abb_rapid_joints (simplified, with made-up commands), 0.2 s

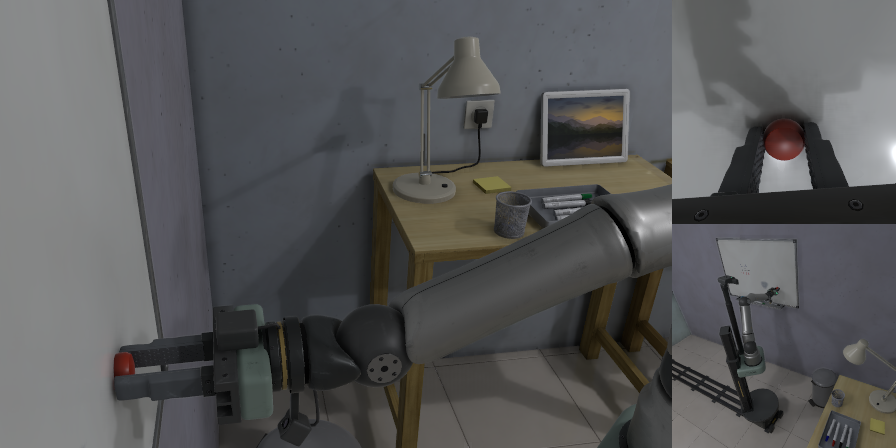R joints -92 27 -36 90 20 -22 -3, 391 662 432, 62 79 0, -79 62 0, 31. Torso joints 487. Base. Camera -45 881 824, 59 -66 -47, -74 -67 1
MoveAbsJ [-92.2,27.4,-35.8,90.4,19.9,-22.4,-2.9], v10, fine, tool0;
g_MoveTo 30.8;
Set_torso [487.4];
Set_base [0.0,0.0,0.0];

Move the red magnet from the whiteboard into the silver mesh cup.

MoveAbsJ [-86.2,25.2,-29.0,91.5,9.7,-23.5,2.9], v150, fine, tool0;
g_MoveTo 21.2;
Set_base [-0.1,0.1,0.0];
